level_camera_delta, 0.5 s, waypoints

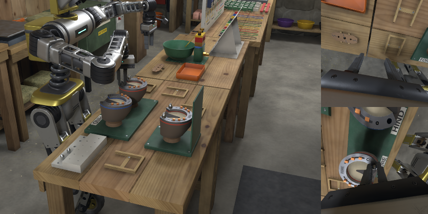R -159 649 1548, 0 100 0, -98 0 -18, 15. L -49 590 1931, 0 100 0, -34 0 -94, 60. Base. Camera 1653, 1 44 90, 100 -2 0

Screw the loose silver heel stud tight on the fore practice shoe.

R500500500500497500515 L500500500499500500500 B500500500
